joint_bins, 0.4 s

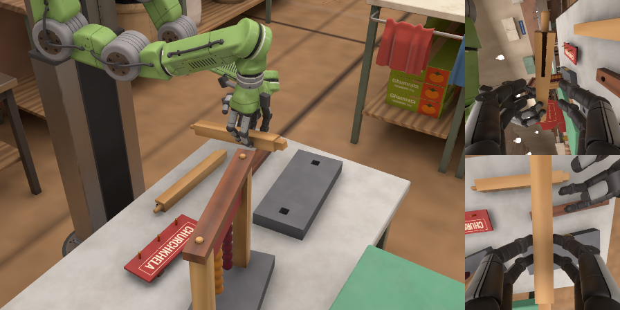R joints -16 -2 68 45 125 146 54, 518 -59 186, -3 5 -100, 10 99 4, 23, tips 18 -18 146, 18 21 146, -18 21 146, -18 -18 146. L joints 10 -23 40 60 127 -108 -82, 434 6 162, 21 -98 3, 22 1 -98, 51, tips 18 33 147, 18 -34 147, -18 -34 147, -18 34 147. Torso joints 719. Base. Camera 1057 -936 873, -45 67 -59, 83 55 -1

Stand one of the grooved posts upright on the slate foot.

129 127 128 128 128 128 127 17 128 128 128 128 128 128 128 128 128 128 128 128 127 128 128 129 127 130 127 105 128 128 128 128 128 128 128 128 128 128 128 128 128 128 128 128
